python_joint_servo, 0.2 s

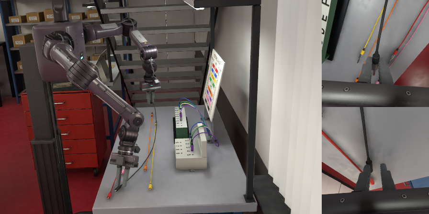R joints 70 57 -120 84 -63 -22 56, 342 -458 877, -17 -40 -90, 92 -39 0, 19. L joints 95 31 -117 99 -72 0 87, 452 166 1032, -4 11 -99, -94 -34 0, 12. Torso joints 917. Base. Camera 549 -1728 1630, -2 95 -32, 100 0 -5
right.servo_j([1.217, 0.992, -2.090, 1.474, -1.107, -0.388, 0.975])
right.gripper.move(0.019)
left.servo_j([1.663, 0.539, -2.038, 1.720, -1.256, 0.007, 1.516])
left.gripper.move(0.012)
torso.move(0.917)
base.move(0.000, 0.000, 0.000)

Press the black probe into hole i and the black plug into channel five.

right.servo_j([1.194, 0.981, -2.097, 1.445, -1.074, -0.384, 0.961])
right.gripper.move(0.000)
left.servo_j([1.664, 0.531, -2.036, 1.711, -1.260, 0.013, 1.515])
left.gripper.move(0.000)
torso.move(0.916)
